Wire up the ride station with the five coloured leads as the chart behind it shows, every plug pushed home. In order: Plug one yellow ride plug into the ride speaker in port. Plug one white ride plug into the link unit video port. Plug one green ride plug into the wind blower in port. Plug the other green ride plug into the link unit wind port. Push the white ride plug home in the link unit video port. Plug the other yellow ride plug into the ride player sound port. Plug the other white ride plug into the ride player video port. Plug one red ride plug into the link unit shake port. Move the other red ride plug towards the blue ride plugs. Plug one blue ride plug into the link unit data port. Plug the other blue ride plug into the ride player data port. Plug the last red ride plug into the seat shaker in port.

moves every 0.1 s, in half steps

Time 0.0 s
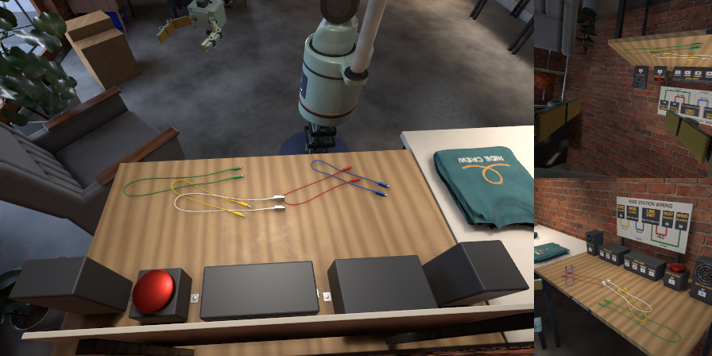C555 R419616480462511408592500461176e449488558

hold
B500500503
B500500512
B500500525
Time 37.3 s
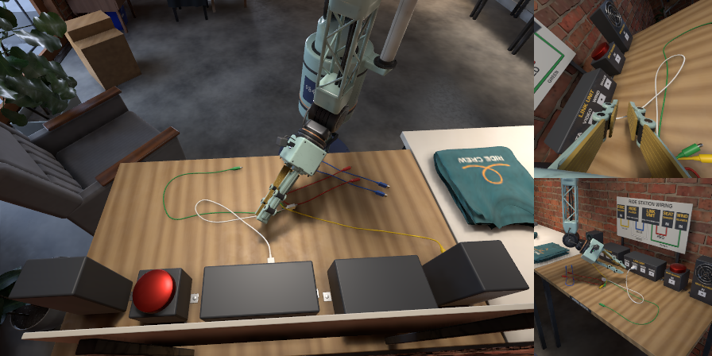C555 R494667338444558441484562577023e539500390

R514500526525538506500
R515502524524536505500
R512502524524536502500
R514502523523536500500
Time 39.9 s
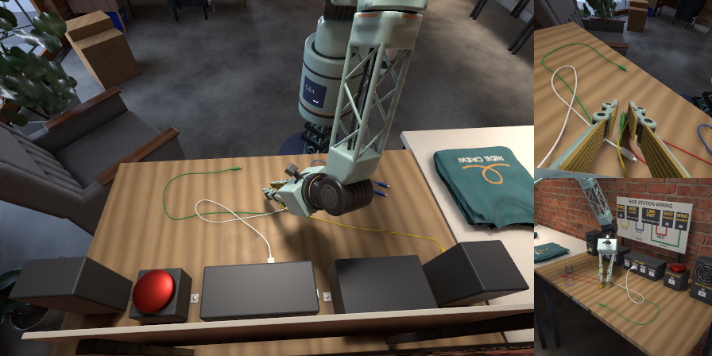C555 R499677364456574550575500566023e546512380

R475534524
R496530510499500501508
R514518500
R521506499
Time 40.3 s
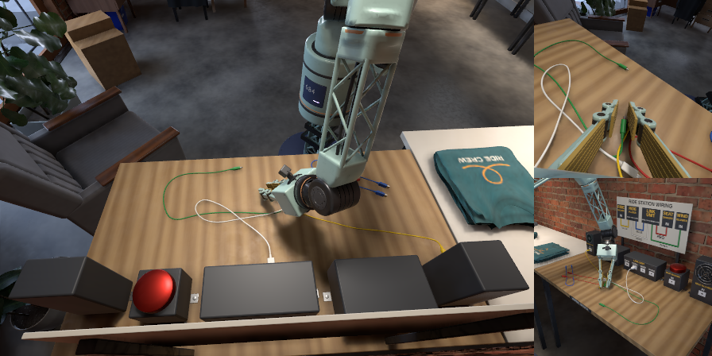C555 R497683367456574551575500566026e544516379

R521500491
R520500483499500499491
R517500478
R516500476
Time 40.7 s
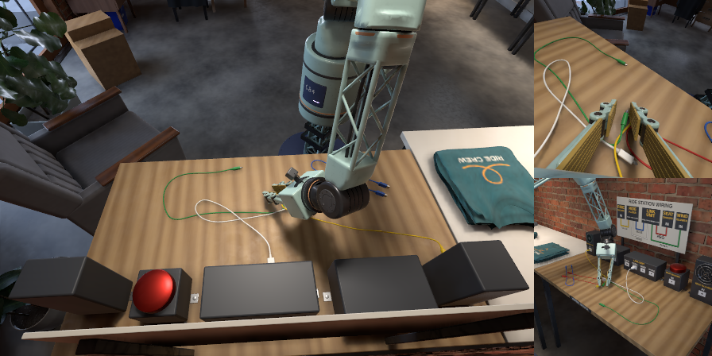C555 R501683364456574550575500566028e547517378

R515500478
R512502483
R507500490500500500500
hold
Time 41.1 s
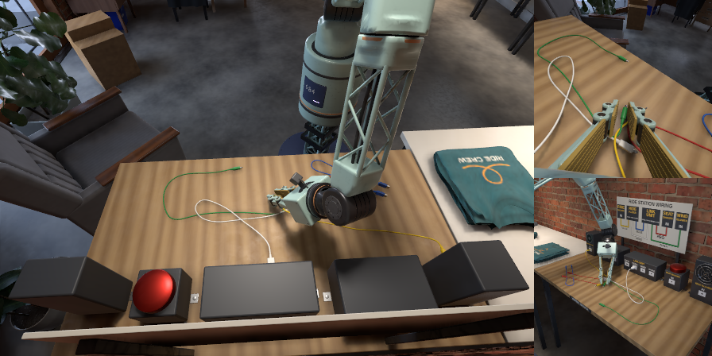C555 R504683361456574550575500566022e549518377

hold
hold
hold
hold
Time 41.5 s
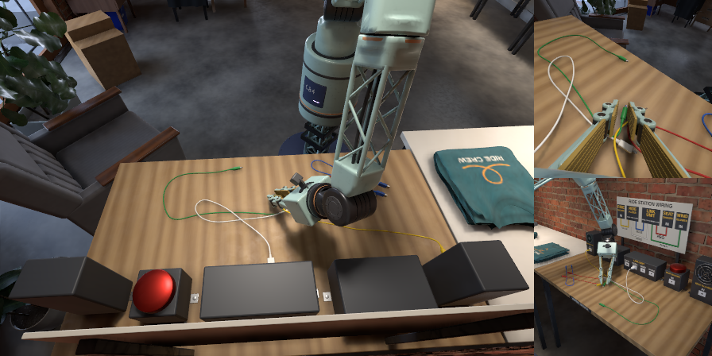C555 R504683361456574550575500566022e549518377

R503500497508500506500
R506500494515500513500
R509502489518500516500
R507502493518500516500
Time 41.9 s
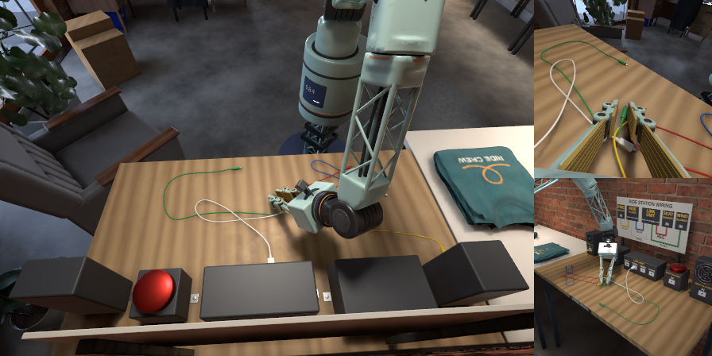C555 R504683360451567556575500566022e552525373

R504502496511500512500
hold
R500502503501500501478
hold
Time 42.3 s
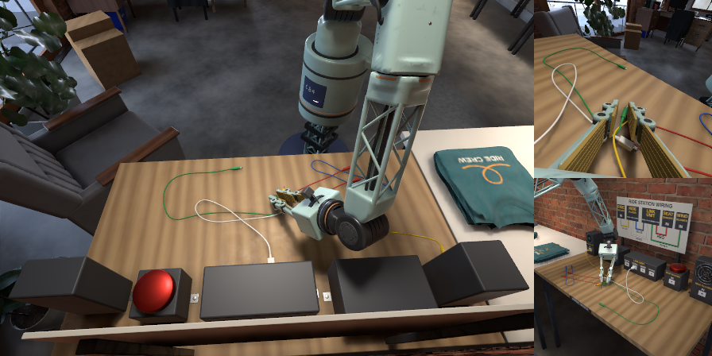C555 R505683359448561560576500566021e554530370

hold
hold
hold
hold
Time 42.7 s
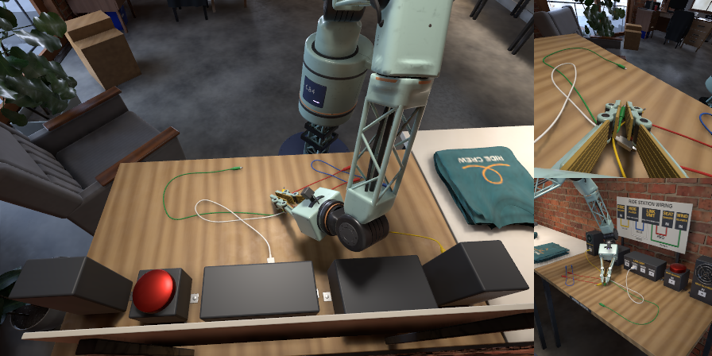C555 R505683359448561560576500566010e555531370

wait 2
R496492501
R493482504500498500500
R481468510499492499500
R469460516500484500500
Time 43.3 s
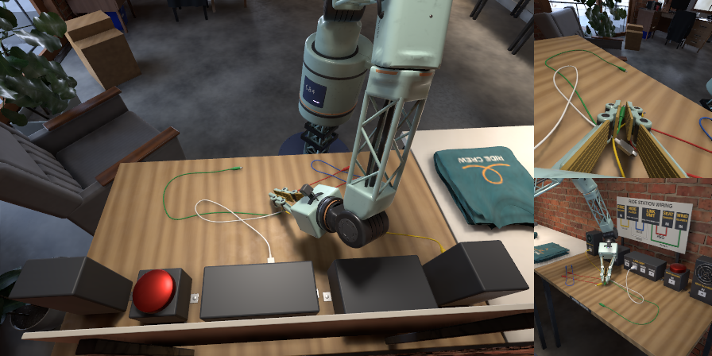C555 R503680360447562558574500567010e554527372

R449456522500468500500
R436460526500454503500
R429462530501446504500
R427466528501442504500
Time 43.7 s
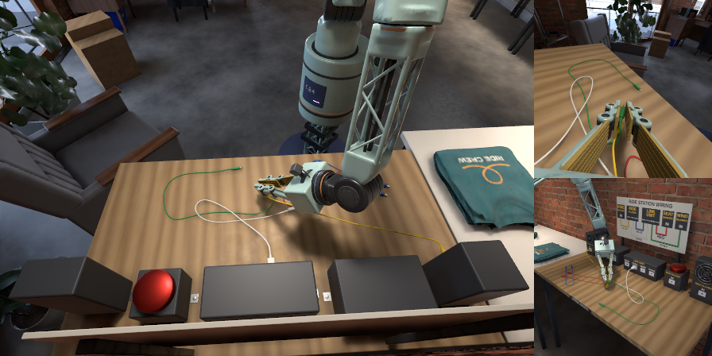C555 R490671365432561540551500586010e553512380

R429470524501446501500
R432472521501450501500
R430474514500452503500
R426480501500454503500
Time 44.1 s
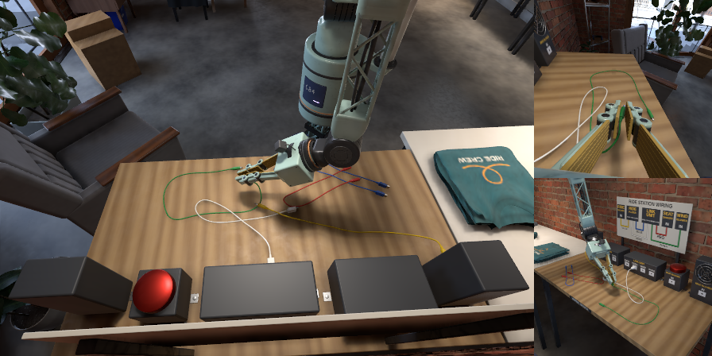C555 R475666370421561513516500599010e547500388

R421484493500456503500
R417490485500458503500
R411490480499458501500
R407490475499456501500
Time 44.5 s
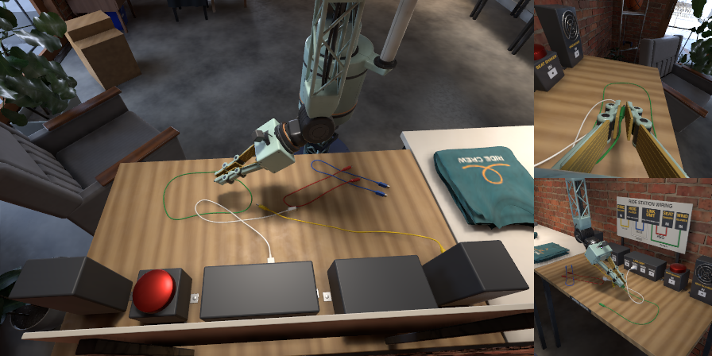C555 R458663367421560489485499599010e531496395

R407490475497456503500
R410490475496454501500
R410490475496456501500
R411492471497456500500
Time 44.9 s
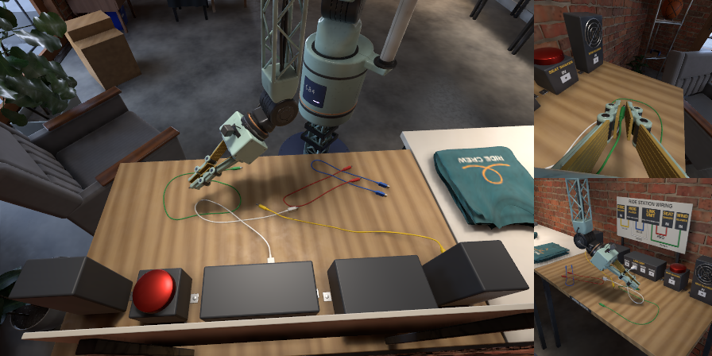C555 R439661362427559466457499590010e509494406

R412494463496454501500
R415494457496454501500
R421496446496452501500
R426500435496452498500
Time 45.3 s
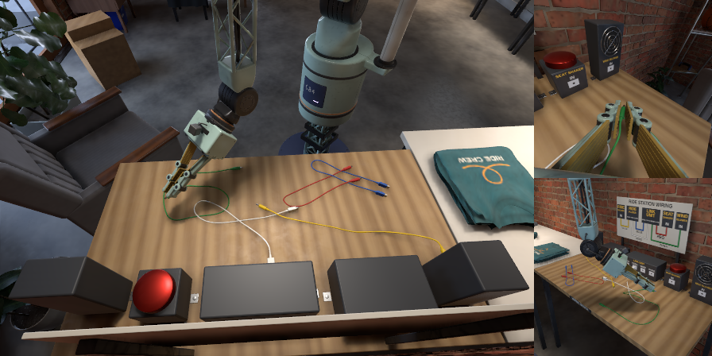C555 R422660353440558445431499573010e488495418

R428502431496454498500
R434500431496456498500
R439500434497460500500
R441502435496462501500
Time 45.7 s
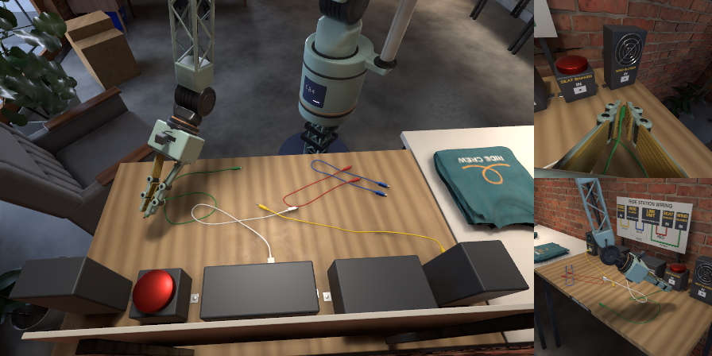C555 R409660338460558429413500549010e473501427

R442502437496462501500
R445502439494464500500
R446502441496466498500
R446502441496468501500
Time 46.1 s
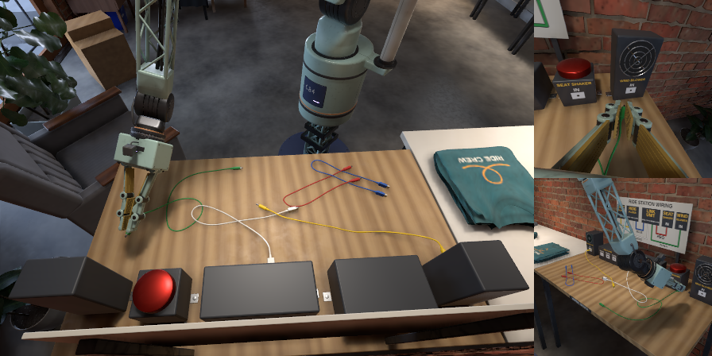C555 R398661325479558421403500526010e461510430

R446504441496466501500
R448510439496466501500
R450514440494466500500
R456530445494468500500
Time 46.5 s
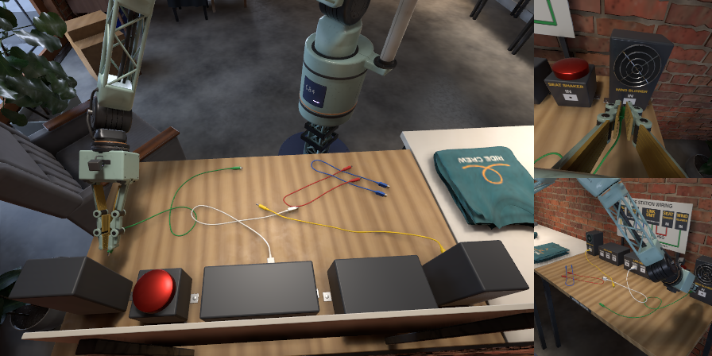C555 R387663313500558418400500501010e450526430

R463546453494470500500
R477548467493478501500
R488534481493488501500
R496514490494496503500
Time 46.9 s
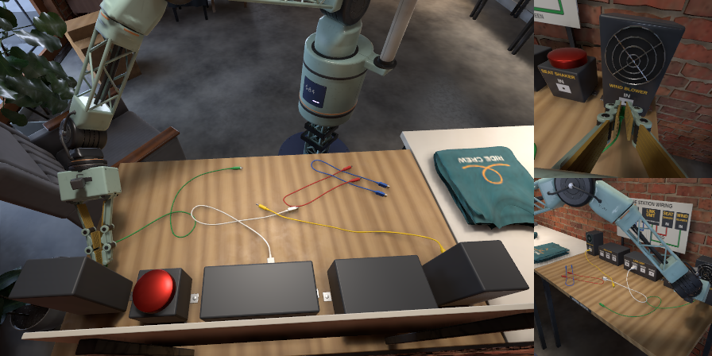C555 R382672307515556419402501483010e442547428

hold
hold
hold
hold
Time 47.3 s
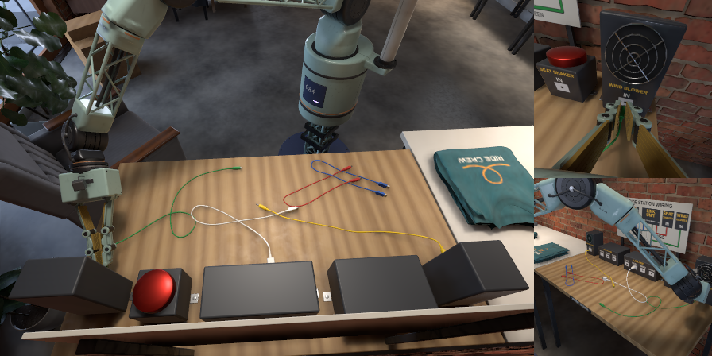C555 R382672306514556418402500483010e442548427

hold
hold
R499500499
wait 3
R500502494
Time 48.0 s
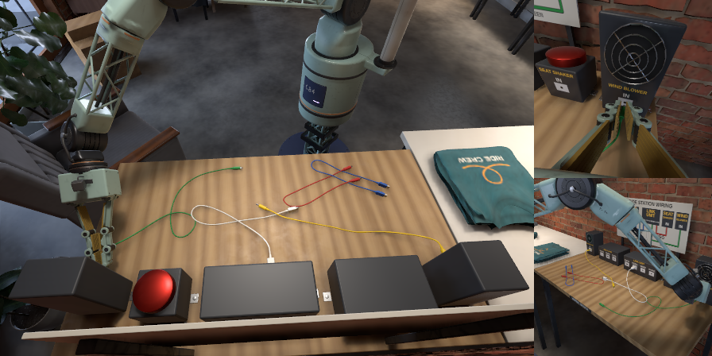C555 R382672306514556418402500482010e442548427

R502502487
R502504482
R502504479500502500500
R500502480
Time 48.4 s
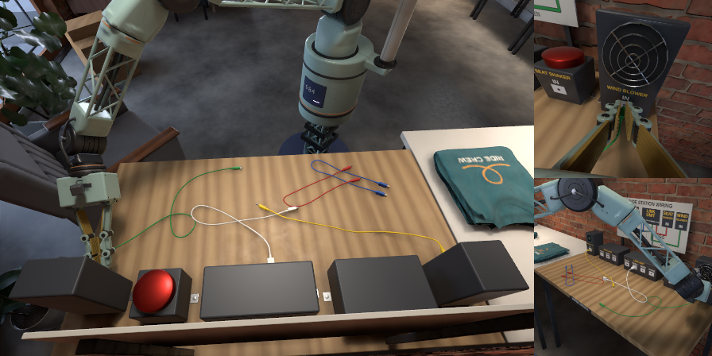C555 R382673303514556418402500483010e443550426

R502500484
hold
hold
hold
